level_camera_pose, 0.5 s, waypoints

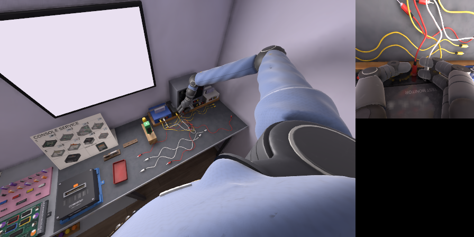R 54 856 742, -20 98 0, -86 -17 -48, 17, tips 0 -21 159, 15 18 160, -15 19 160. Base. Head -29 52. Camera 928, 0 79 62, 100 0 0
R514714435480598500414483452017t500500500i500500500m500500500 B500500500 E500500

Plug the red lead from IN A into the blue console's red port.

R514711435480598500414483452017t500501500i500501500m500500501
